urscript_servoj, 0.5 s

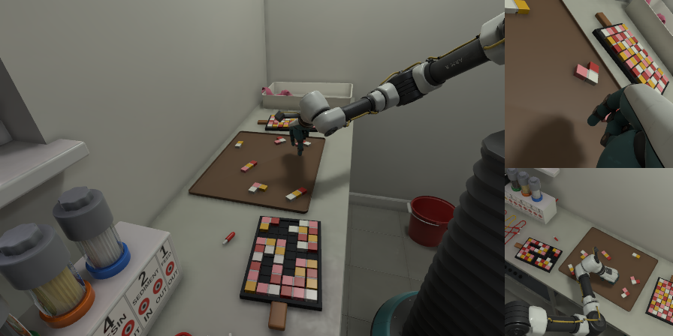R joints -8 54 96 17 -95 107, 315 -610 51, -1 -2 -100, -20 -98 2, 38, tips 15 10 124, 15 84 125, 6 43 74, -10 40 66, -21 39 60. Torso joints 364. Base. Camera 766 155 526, -28 -80 -53, -92 37 -7
servoj([-0.1446, 0.9475, 1.6748, 0.2953, -1.6629, 1.8649])
rq_move(153)
set_thumb([0.015, 0.010, 0.124])
set_index([0.015, 0.084, 0.125])
set_middle([0.006, 0.043, 0.074])
set_ring([-0.010, 0.040, 0.066])
set_little([-0.021, 0.039, 0.060])
set_torso([0.364])
set_base([0.000, 0.000, 0.0000])

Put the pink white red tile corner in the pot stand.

servoj([-0.1447, 0.9475, 1.6756, 0.2952, -1.6635, 1.8652])
set_thumb([0.014, 0.010, 0.124])
set_index([0.015, 0.083, 0.125])
set_middle([0.006, 0.043, 0.073])
set_little([-0.021, 0.039, 0.059])
set_base([-0.053, -0.076, 0.0766])
